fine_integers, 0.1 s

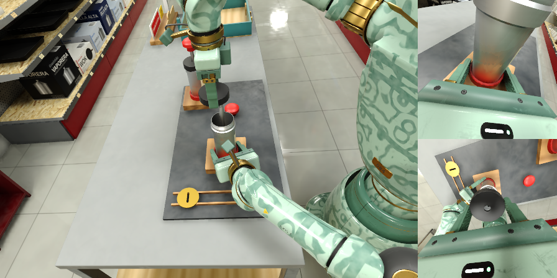R 503 -225 1019, 0 0 -100, -35 -94 0, 71. L 492 -221 806, -2 -93 -36, -100 2 0, 70. Base. Camera 622 243 1383, -12 -67 -73, -94 31 -12
50345,-22548,101903,30879,-5547,2,7091,49150,-22144,80612,14549,-14919,10000,6976,0,0,0

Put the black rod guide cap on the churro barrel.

50330,-22585,101420,31031,-5024,-70,5922,49149,-22124,80373,14633,-14900,9885,5900,4,10,1
